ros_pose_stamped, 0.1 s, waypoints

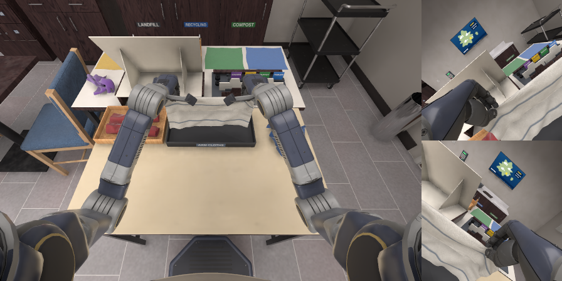R 608 -126 245, 38 2 -93, 92 6 38, 0, tips 16 39 124, 21 52 126, 4 50 125, -13 47 122, -27 49 109. L 609 127 242, 37 -2 -93, -93 6 -37, 0, tips 12 -39 124, 22 -52 126, 3 -54 125, -13 -47 122, -28 -49 109. Base. Head 0 56. Camera 105 0 706, 56 0 -83, 0 -100 0
right_pose: {position: {x: 0.6084, y: -0.1257, z: 0.2446}, orientation: {x: 0.670, y: 0.717, z: 0.140, w: 0.133}}
right_gripper: {position: 0.0000}
right_thumb: {thumb_x: 0.0159, thumb_y: 0.0394, thumb_z: 0.1240}
right_index: {index_x: 0.0215, index_y: 0.0525, index_z: 0.1258}
right_middle: {middle_x: 0.0045, middle_y: 0.0504, middle_z: 0.1248}
right_ring: {ring_x: -0.0128, ring_y: 0.0466, ring_z: 0.1219}
right_little: {little_x: -0.0273, little_y: 0.0490, little_z: 0.1091}
left_pose: {position: {x: 0.6092, y: 0.1274, z: 0.2422}, orientation: {x: -0.671, y: 0.717, z: -0.139, w: 0.130}}
left_gripper: {position: 0.0000}
left_thumb: {thumb_x: 0.0120, thumb_y: -0.0395, thumb_z: 0.1239}
left_index: {index_x: 0.0217, index_y: -0.0517, index_z: 0.1258}
left_middle: {middle_x: 0.0034, middle_y: -0.0537, middle_z: 0.1250}
left_ring: {ring_x: -0.0126, ring_y: -0.0475, ring_z: 0.1219}
left_little: {little_x: -0.0276, little_y: -0.0494, little_z: 0.1094}
base: {forward: 0.0000, left: 0.0000, turn_left: 0.000}
head: {pan: 0.000, tilt: 0.979}

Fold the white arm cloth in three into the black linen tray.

right_pose: {position: {x: 0.6082, y: -0.1259, z: 0.2451}, orientation: {x: 0.671, y: 0.717, z: 0.138, w: 0.130}}
right_gripper: {position: 0.0006}
right_thumb: {thumb_x: 0.0167, thumb_y: 0.0554, thumb_z: 0.1180}
right_index: {index_x: 0.0201, index_y: 0.0427, index_z: 0.1215}
right_middle: {middle_x: 0.0044, middle_y: 0.0466, middle_z: 0.1229}
right_ring: {ring_x: -0.0128, ring_y: 0.0475, ring_z: 0.1215}
right_little: {little_x: -0.0272, little_y: 0.0490, little_z: 0.1091}
left_pose: {position: {x: 0.6089, y: 0.1274, z: 0.2424}, orientation: {x: -0.671, y: 0.717, z: -0.137, w: 0.129}}
left_thumb: {thumb_x: 0.0167, thumb_y: -0.0560, thumb_z: 0.1175}
left_index: {index_x: 0.0205, index_y: -0.0414, index_z: 0.1216}
left_middle: {middle_x: 0.0039, middle_y: -0.0499, middle_z: 0.1235}
left_ring: {ring_x: -0.0126, ring_y: -0.0481, ring_z: 0.1219}
base: {forward: -0.0001, left: 0.0000, turn_left: 0.000}
head: {pan: -0.011, tilt: 0.976}
